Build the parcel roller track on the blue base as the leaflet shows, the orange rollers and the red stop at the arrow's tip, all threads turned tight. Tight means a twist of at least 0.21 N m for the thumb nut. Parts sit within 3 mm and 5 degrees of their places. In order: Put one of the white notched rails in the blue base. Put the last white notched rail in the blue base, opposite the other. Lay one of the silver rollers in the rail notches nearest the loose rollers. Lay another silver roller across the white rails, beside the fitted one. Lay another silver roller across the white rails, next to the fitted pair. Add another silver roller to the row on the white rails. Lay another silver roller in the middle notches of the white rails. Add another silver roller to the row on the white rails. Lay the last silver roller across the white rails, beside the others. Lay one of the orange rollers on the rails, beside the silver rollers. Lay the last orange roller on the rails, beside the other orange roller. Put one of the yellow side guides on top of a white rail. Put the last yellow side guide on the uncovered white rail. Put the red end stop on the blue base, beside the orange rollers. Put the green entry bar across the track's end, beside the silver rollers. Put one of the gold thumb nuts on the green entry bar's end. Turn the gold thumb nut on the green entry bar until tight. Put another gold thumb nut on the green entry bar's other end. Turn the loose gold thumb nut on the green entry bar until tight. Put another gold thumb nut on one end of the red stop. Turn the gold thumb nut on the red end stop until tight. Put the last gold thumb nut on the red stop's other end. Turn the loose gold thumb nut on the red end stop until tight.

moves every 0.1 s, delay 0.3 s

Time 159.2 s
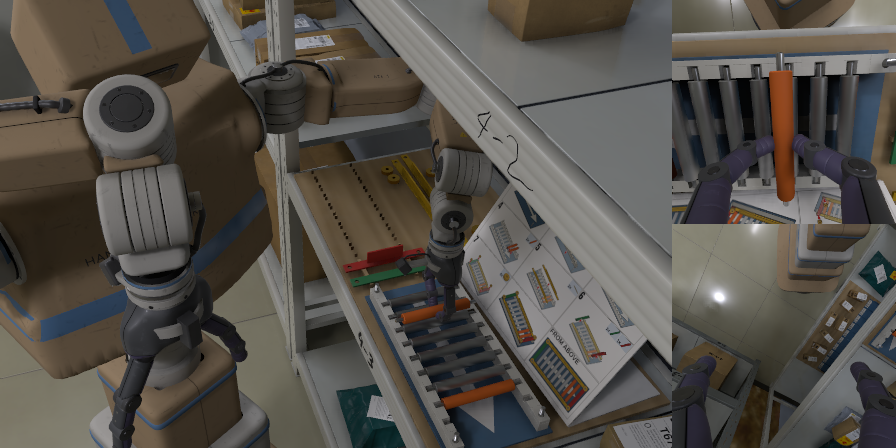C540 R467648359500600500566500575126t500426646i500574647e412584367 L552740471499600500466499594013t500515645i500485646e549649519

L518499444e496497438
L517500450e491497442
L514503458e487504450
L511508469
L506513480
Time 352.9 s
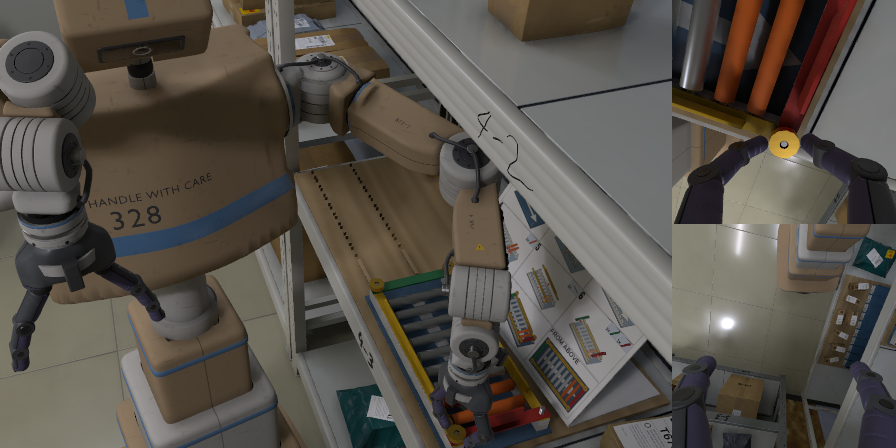C540 R438648378500600500587500549126t500426646i500574647e389584403 L553745415500600500583500444031t500524646i500477647e552652464

L498500502500486500500
hold
L499498501
Lt500495500i500505500
L499498501500502500500
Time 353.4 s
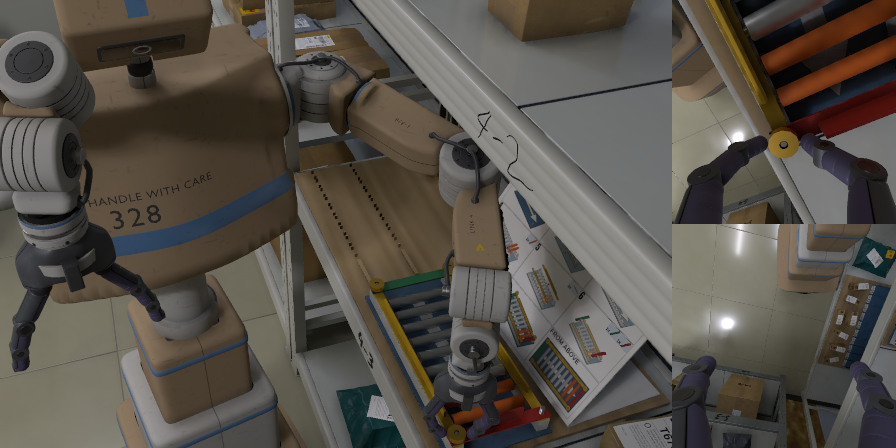C540 R438648378500600500587500549126t500426646i500574647e388583402 L552745415500600500600500495031t500524646i500477647e552652463

L499498501500505500500t500495500i500505500
L499499501500514500500t500496499i500507498
L499499501500522500500t500486494i500522491
L498498501500526500500t500477489i500535482
L499498501500527500500t500474487i500538479
L499498501500527499500t500474487
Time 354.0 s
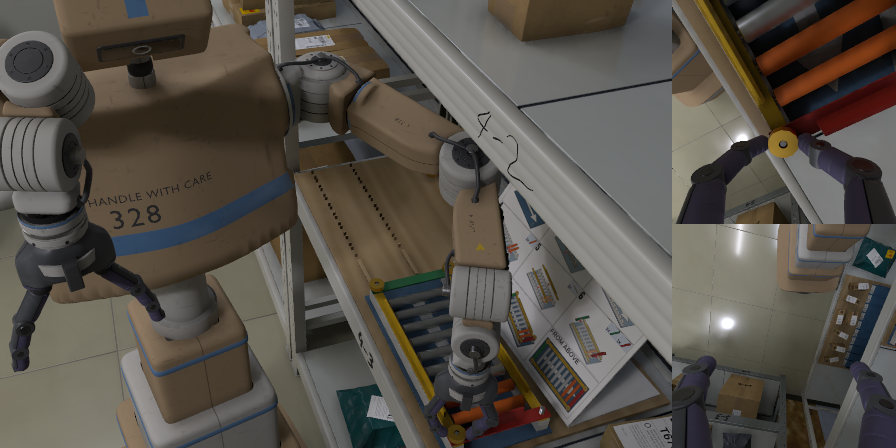C540 R438648378500600500587500549126t500426646i500574647e388583402 L553745415500600500599500486025t500521646i500479647e552652463

L499498502500527499500
L498497502500527500500t500475488
L499497502500527500500
L499498501500527500500
L498498501500527500500
